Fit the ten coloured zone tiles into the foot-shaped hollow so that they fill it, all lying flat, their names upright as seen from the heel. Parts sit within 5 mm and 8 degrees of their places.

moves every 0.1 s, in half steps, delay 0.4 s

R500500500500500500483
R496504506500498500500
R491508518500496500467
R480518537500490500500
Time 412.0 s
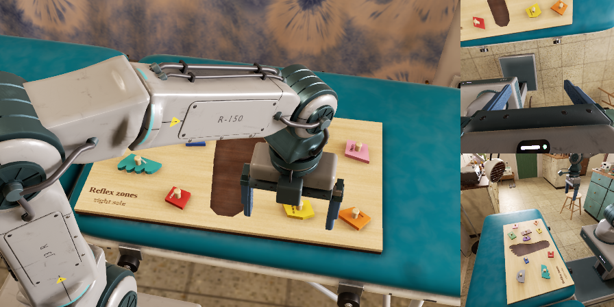C547 R524674380500600500598500480110e454586336

R468528559500482500482
R455538580500476500500
R448546596500472500482
R446550602500470500500
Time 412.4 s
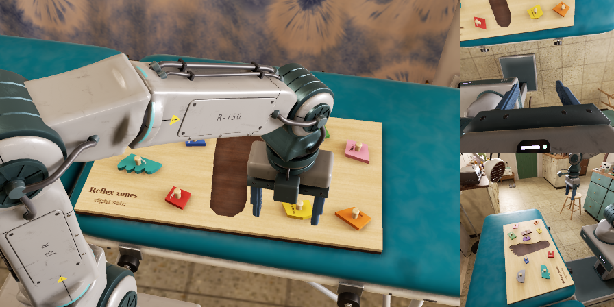C547 R523676383500600500598500482075e454586336

R444550604502470500500
R444548604502470500500
R442550604500470500500
R444550606500470500500
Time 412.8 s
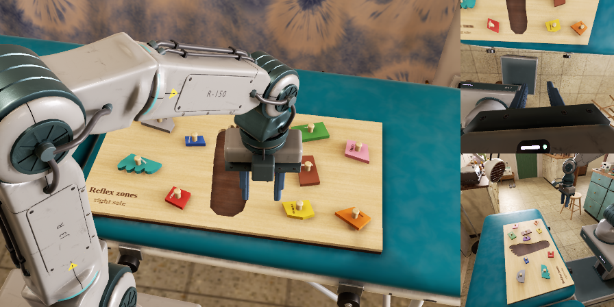C547 R513684400500600499600500500039e457585344

R444550606502470500500
R444548604502470500500
R444550604502470502500
R444550606502470502500
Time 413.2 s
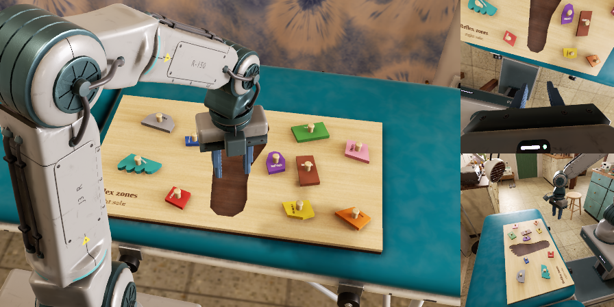C547 R501695422500600499598500521039e459586360

R446550606502470500500
R444548604502470500500
R444550606502470500500
R444550606502470500500
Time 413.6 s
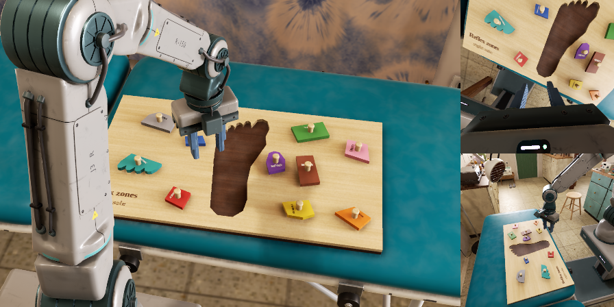C547 R489705443500600499591501542039e459590380

R444550606502470500500
R444548606502470500500
R446550606502470500500e481570579
R450546598502470500500
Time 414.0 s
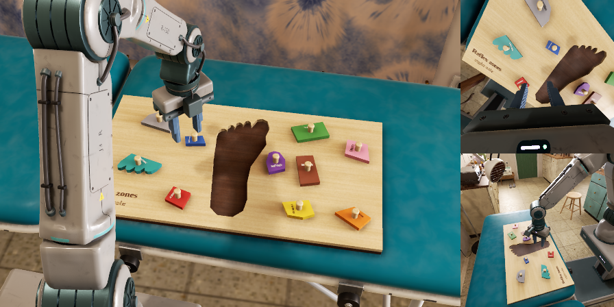C547 R477716465500600499580500560039e457599399

R454542588502474500500
R467530567502480500500
R478520545502488500500
R489508524502494500500
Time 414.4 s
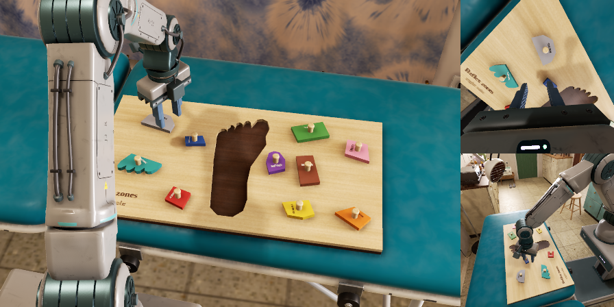C547 R465726486500600499565501576039e454612416

R496502510
hold
R500500502500500500500
hold
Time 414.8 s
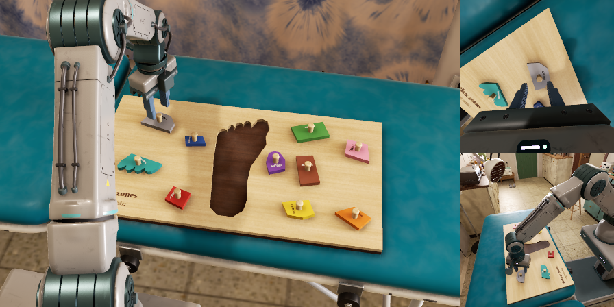C547 R459732498500600500555500583039e451623426

hold
hold
R502514502
R502528502
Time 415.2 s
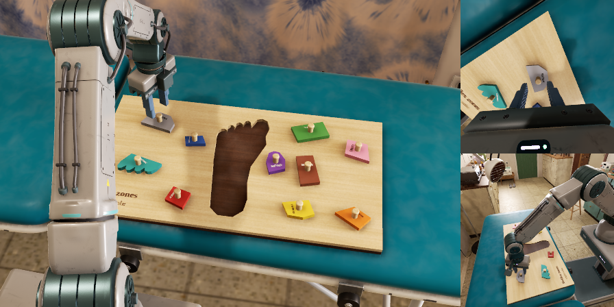C547 R458732499500600500554500584039e451624427

R500538502
R500534502
R500524502
R500512500
R500504498
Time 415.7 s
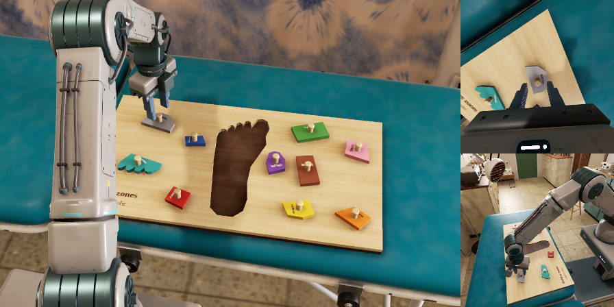C547 R458735500500600500554500584039e452626428

R500502500500498500500
hold
R500500500500500500460
hold
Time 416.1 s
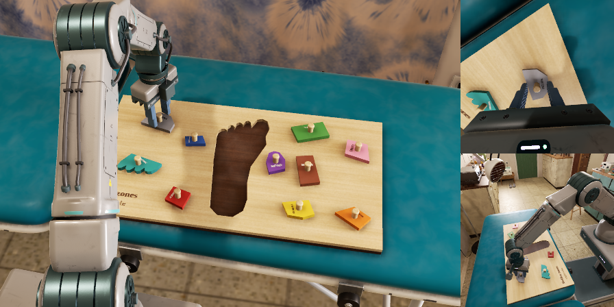C547 R458741500500600500554500584039e452629430

hold
hold
hold
hold
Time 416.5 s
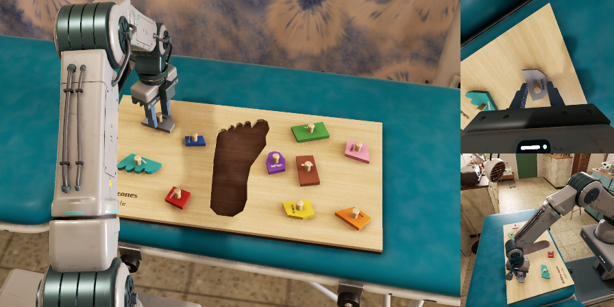C547 R458741500500600500554500584038e452629430

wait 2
R500490500
R500478500
R502466496500504500500
R506460492500510500500
R515462479500528500500
R524470463500548500500
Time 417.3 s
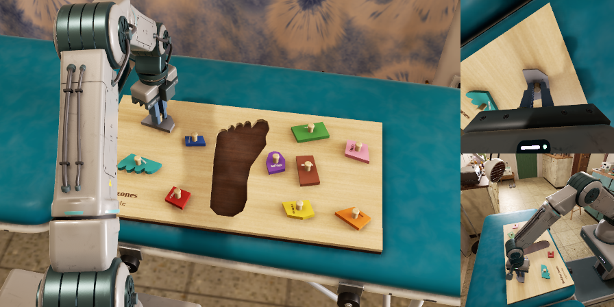C547 R458740500500600500554500584013e452629430

R536482445500572500500
R545492432500588500500e485462469
R549498424500598500500e483466469
R549500422500602500500e487470471
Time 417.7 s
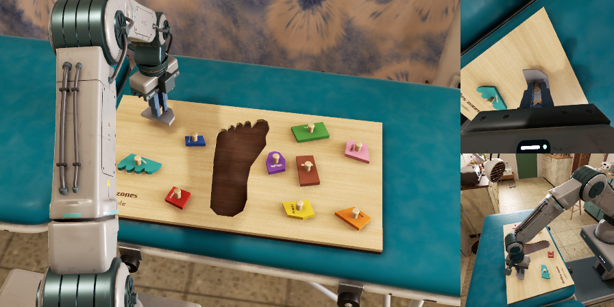C547 R459733498500600500562500579013e452623426

R551500422498602500500e491474474
R551500422498602500500e493476476
R551500424500602500500e495480478
R551500424500602500500e495482480
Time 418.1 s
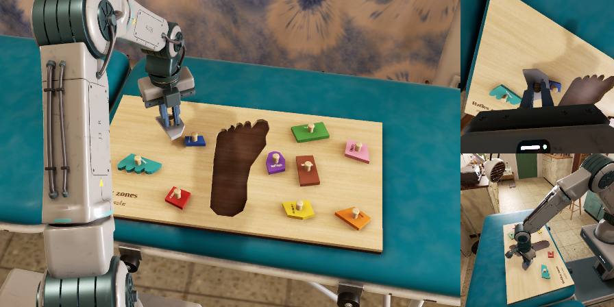C547 R468731485500600501595500530013e449615420

R551500422500602500500e497484482
R551500422500602500500e497486484
R551500422500602500500e499490488
R549500424500600502500e500494492
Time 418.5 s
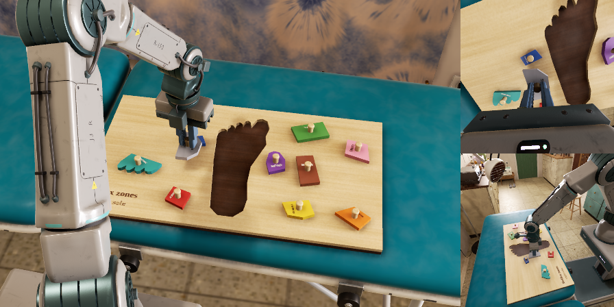C547 R479731469500600501590500457013e448610414

R545508432500590500500e504500500
R538518442498578500500
R528530457498556500500
R517534473500534500500
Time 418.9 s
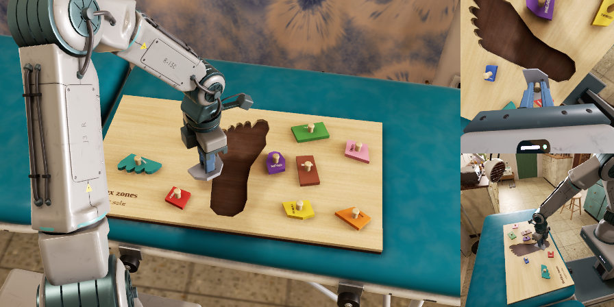C547 R490731452500600501537501407013e447607411

R509530486500516500500
R504520496
R500512500
hold
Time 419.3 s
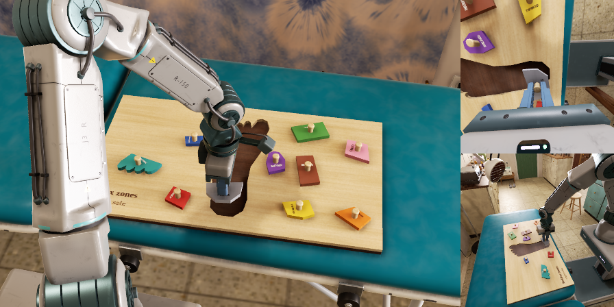C547 R498734440500600500482500402013e449608412

hold
hold
hold
R500504502
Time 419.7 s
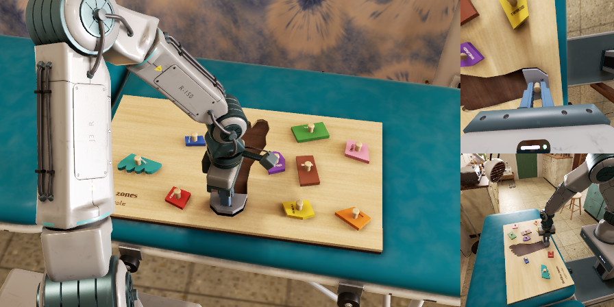C547 R499739439500600500475500403013e451610415

R500508502
R500514502
R500516500
R500514500
R500508500
R500504500
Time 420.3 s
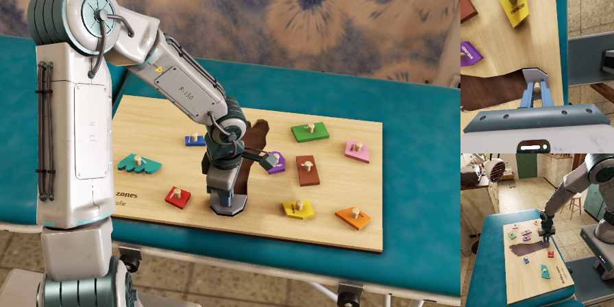C547 R499740439500600500475500403013e452611415

hold
hold
R500498500500500500513
R500496500
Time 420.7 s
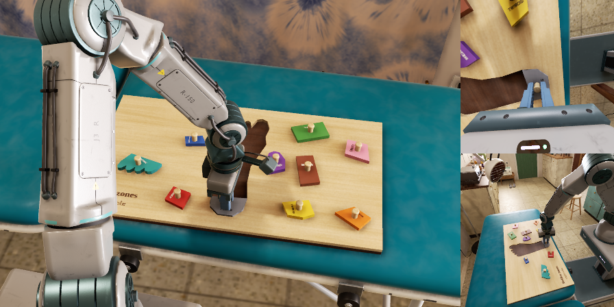C547 R499743439500600500475500403013e453612417

R500490500
R500484500
R504474504
R511466512500500500514
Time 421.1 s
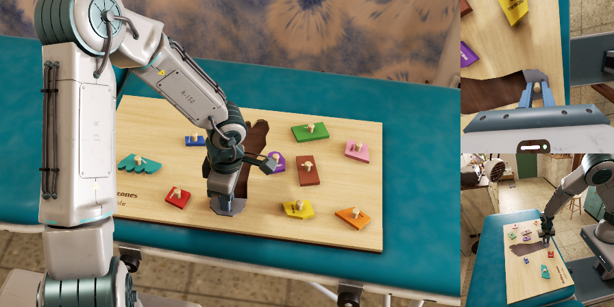C547 R499743439500600500475500403027e453612417

R529468531
R550474552
R573486577500502500500
R588494596
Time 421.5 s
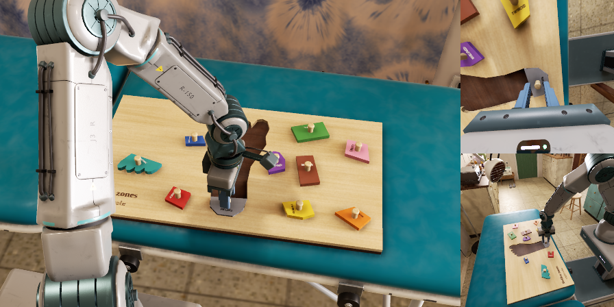C547 R500739439500600500475500403039e452611415

R596500604e548574560
R598502606
R600500606
R598500606
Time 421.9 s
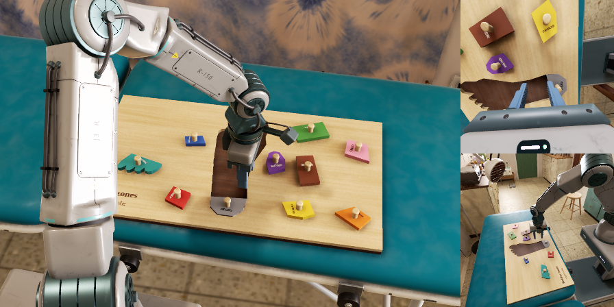C547 R511734452500600500474500403040e454614419

R588500598
R577502583
R556500558
R534500537
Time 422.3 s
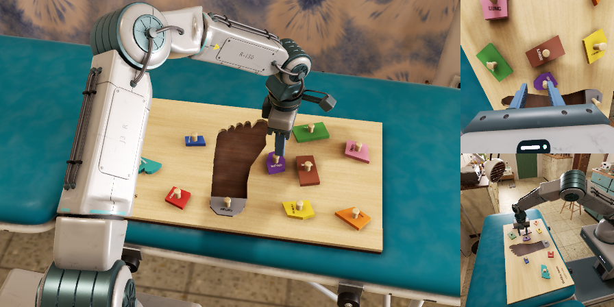C547 R531734474500600499474499403040e466631430

R515500519
hold
hold
hold
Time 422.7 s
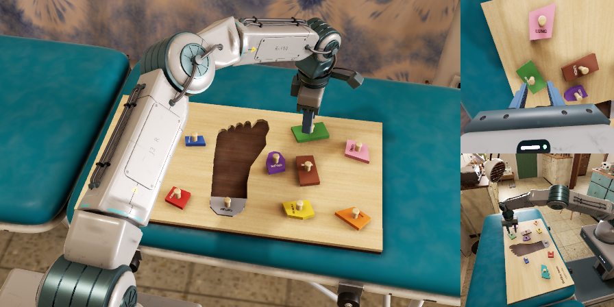C547 R545734489500600499474499403040e481648435

R500512500
R500524500
R500532498
R500528500
